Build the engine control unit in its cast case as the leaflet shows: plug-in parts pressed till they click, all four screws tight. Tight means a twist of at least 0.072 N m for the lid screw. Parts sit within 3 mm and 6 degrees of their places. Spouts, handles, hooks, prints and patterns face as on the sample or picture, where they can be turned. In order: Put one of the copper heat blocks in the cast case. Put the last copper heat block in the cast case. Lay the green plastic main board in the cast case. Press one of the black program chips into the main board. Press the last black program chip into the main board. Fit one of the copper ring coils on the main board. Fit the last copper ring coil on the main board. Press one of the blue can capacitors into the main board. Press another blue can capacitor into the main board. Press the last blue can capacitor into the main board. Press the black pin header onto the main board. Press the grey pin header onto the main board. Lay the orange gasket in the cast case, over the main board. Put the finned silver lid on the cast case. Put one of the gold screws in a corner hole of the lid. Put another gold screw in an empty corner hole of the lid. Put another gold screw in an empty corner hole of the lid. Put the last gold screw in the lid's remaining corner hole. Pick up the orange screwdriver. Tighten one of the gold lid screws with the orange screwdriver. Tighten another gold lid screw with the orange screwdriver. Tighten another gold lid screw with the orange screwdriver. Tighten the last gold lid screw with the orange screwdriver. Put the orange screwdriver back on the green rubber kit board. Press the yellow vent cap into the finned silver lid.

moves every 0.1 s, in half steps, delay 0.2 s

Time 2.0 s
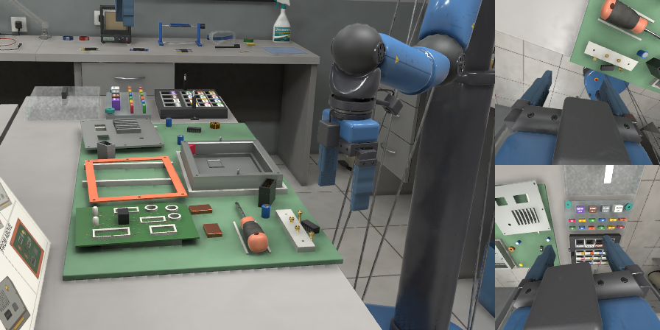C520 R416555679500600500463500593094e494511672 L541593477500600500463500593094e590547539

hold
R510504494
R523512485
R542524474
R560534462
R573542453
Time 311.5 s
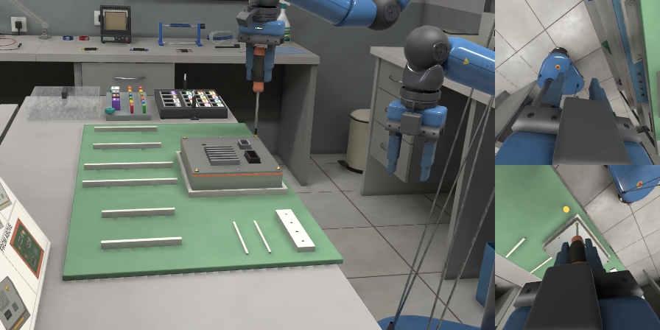C520 R508572594500600500600500493030e579532627 L577596515500600500412500548050e650552544

R500500500500386500500
R499500502500384500500
R499498502500386500500
R500498500502386501500
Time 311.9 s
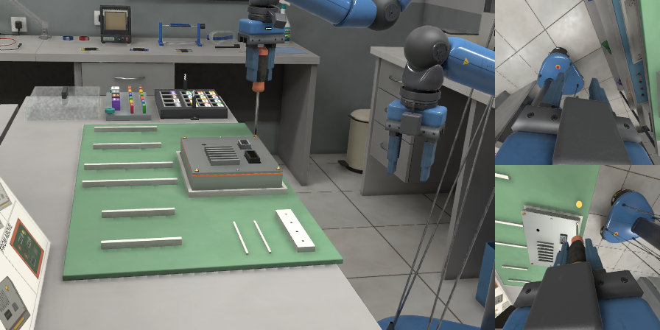C520 R508572594500600500569500572030e579532627 L577596515500600500412500548050e650552544

R500498500502384501500
R501500498500384500500
R500500500500386500500
R502498501500386500500
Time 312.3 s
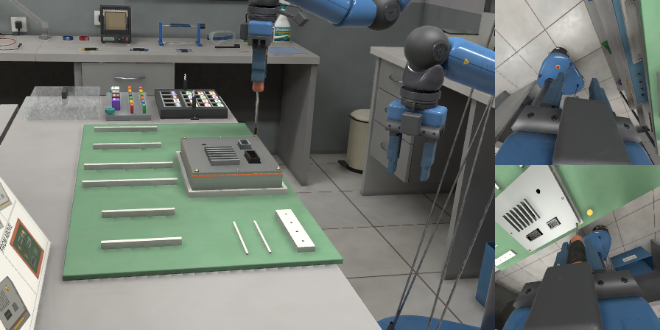C520 R508572594500600500490500599030e578532627 L577596515500600500412500548050e650552544

R502498501500384500500
R500500500502384501500
R500500500502386501500
R500500500500386500500
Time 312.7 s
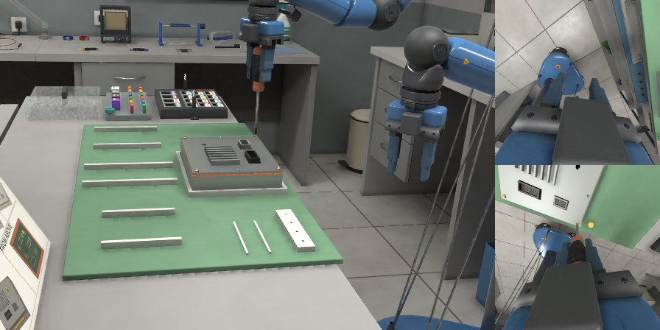C520 R508572594500600500417500556030e579532627 L577596515500600500412500548050e650552544

R500504500500386500500
R500506500500386500500
R500506500500384500500
R502508501500392500500
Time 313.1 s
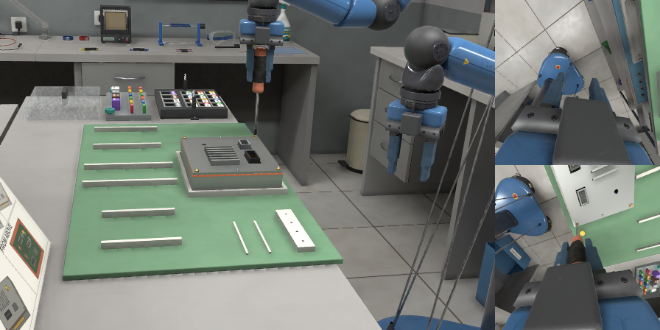C520 R508572594500600500404500473030e578532627 L577596515500600500412500548050e650552544

R502508501500434500500
R500508500500486500500
R500508500500544500500
R500508500500592500500
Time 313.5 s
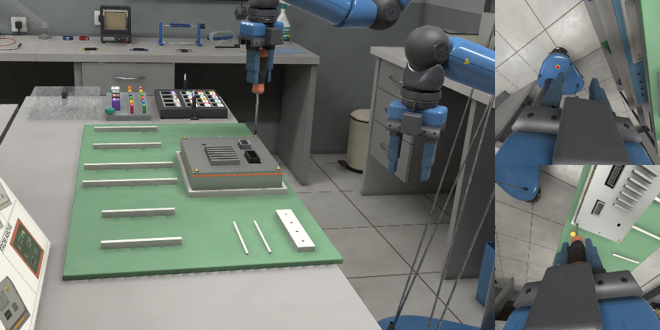C520 R508573594500600500425500434030e579532627 L577596515500600500412500548050e650552544

R500508500500614500500
R500508500500618500500
R499508502500618500500
R499508502500618500500
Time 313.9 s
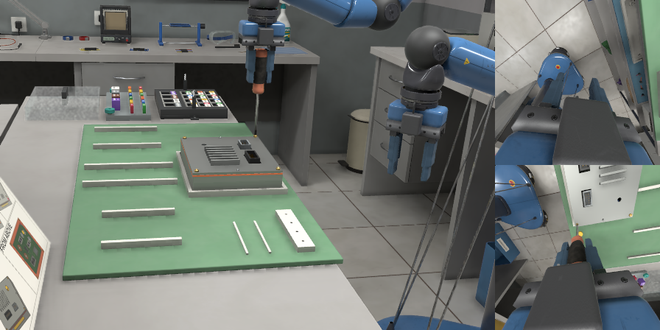C520 R508573594499600500400499499030e579532626 L577596515500600500412500548050e650552544

R499508502500618500500
R500508500500618500500
R500508500500618500500
R501508502500620500500
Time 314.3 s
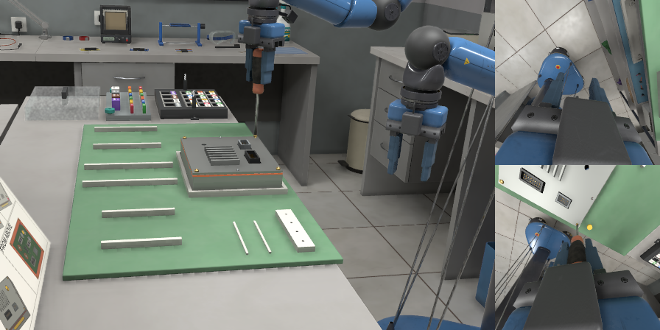C520 R508573594500600500435499576030e578532626 L577596515500600500412500548050e650552544

R501508502498620499500
R499508502498618499500
R500508500500616500500
R500508500500618500500
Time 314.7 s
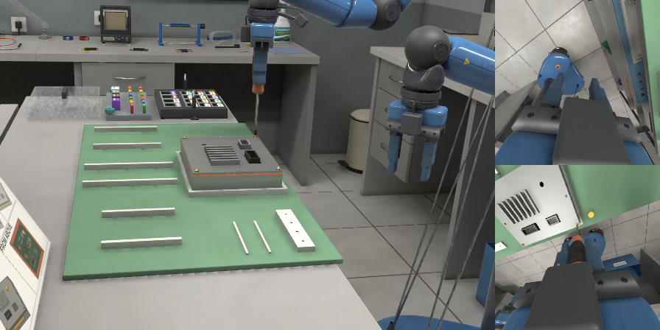C520 R508573594500600500518500598030e579532627 L577596515500600500412500548050e650552544

R500508500500618500500
R500508500500618500500
R500508500500618500500
R502508501500618500500
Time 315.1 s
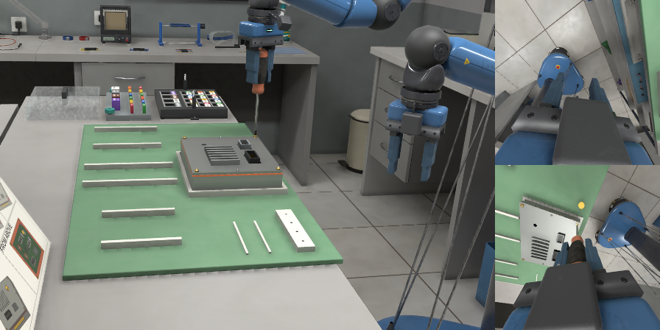C520 R508573594500600500587500549030e578532626 L577596515500600500412500548050e650552544

R502508501499618502500
R500510500500620500500
R500510500498618499500
R500510500498610499500
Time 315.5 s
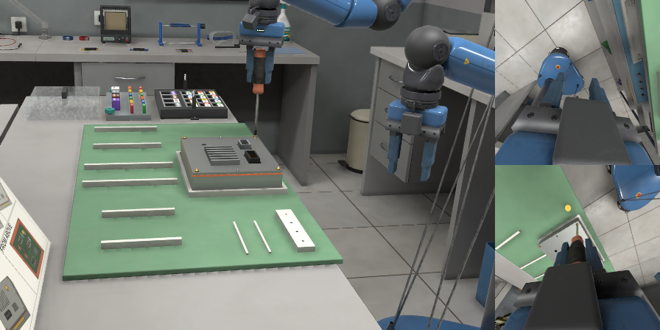C520 R508573594500600501593501464030e578532626 L577596515500600500412500548050e650552544

R500510500500570500500
R500510500500526500500
hold
hold
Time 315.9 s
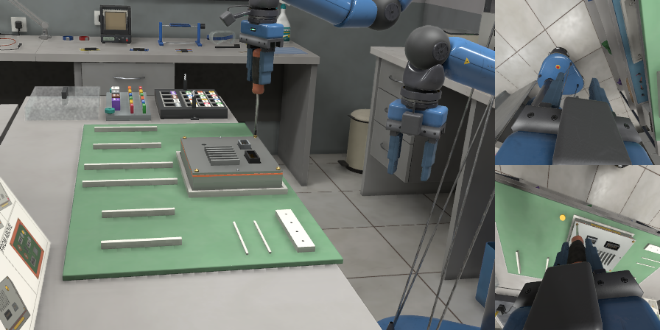C520 R508573594500600500563501422030e579532626 L577596515500600500412500548050e650552544

R500500500500498500500
R500494500500488500500
R499492502500448500500
R499494502500408500500
R502496501500390500500
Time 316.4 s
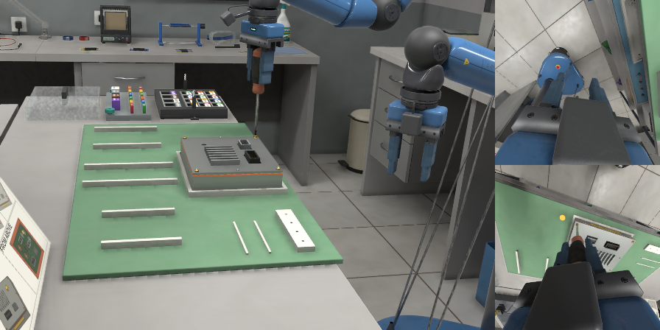C520 R508572594500600500570501429030e579533626 L577596515500600500412500548050e650552544

R502496501500386500500
R502498501500384500500
R500500500501384498500
R500500500501386498500
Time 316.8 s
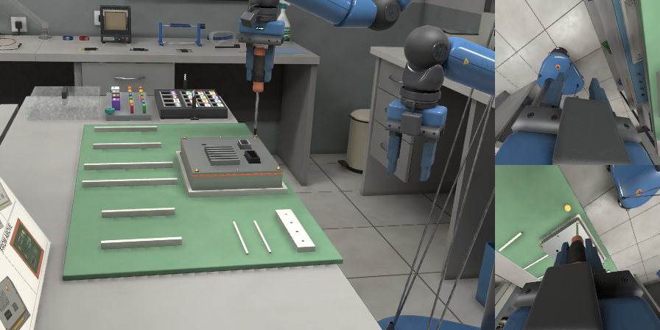C520 R508572594499600500600501504030e579533627 L577596515500600500412500548050e650552544

R500500500500386500500
R500498500500386500500
R500498500500384500500
R500498500500384500500
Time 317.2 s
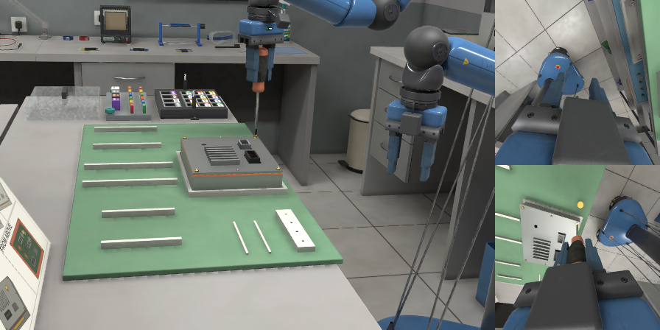C520 R508572594500600500562500579030e578532627 L577596515500600500412500548050e650552544

R500500500500386500500
R500500500500386500500
R500498500500386500500
R500498500500386500500
